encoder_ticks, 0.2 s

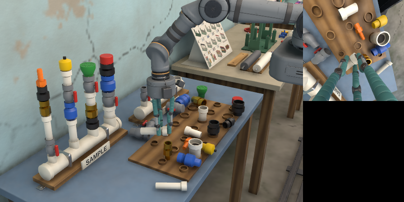R joints -94 82 78 62 -8 52 -114, 475 274 860, -9 6 -99, -95 -32 7, 31. Torso joints 906. Base. Camera -55 1245 1504, 46 -78 -43, -86 -51 0
977,2976,2932,2758,1961,2641,751,31,906,0,0,2048

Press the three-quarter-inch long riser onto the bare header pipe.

1011,2986,2927,2758,2005,2669,760,0,906,0,0,2048
